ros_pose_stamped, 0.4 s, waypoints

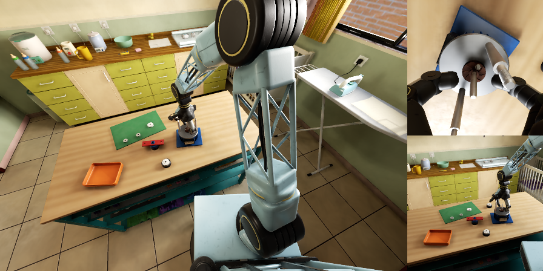R 600 277 105, 0 0 -100, 87 50 0, 48, tips 0 -37 158, 30 125 157, 0 35 160, -30 122 159. Camera 15 201 783, 61 -2 -79, -4 -100 0
pose: {position: {x: 0.6001, y: 0.2765, z: 0.1046}, orientation: {x: -0.501, y: -0.866, z: 0.002, w: 0.000}}
gripper: {position: 0.0485}
thumb: {thumb_x: 0.0000, thumb_y: -0.0369, thumb_z: 0.1584}
index: {index_x: 0.0303, index_y: 0.1249, index_z: 0.1566}
middle: {middle_x: 0.0000, middle_y: 0.0348, middle_z: 0.1604}
ring: {ring_x: -0.0303, ring_y: 0.1224, ring_z: 0.1591}

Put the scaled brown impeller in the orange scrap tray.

pose: {position: {x: 0.5997, y: 0.2763, z: 0.0907}, orientation: {x: -0.501, y: -0.865, z: 0.000, w: -0.001}}
gripper: {position: 0.0423}
thumb: {thumb_x: 0.0000, thumb_y: -0.0343, thumb_z: 0.1574}
index: {index_x: 0.0303, index_y: 0.1248, index_z: 0.1576}
middle: {middle_x: 0.0000, middle_y: 0.0298, middle_z: 0.1593}
ring: {ring_x: -0.0303, ring_y: 0.1246, ring_z: 0.1568}
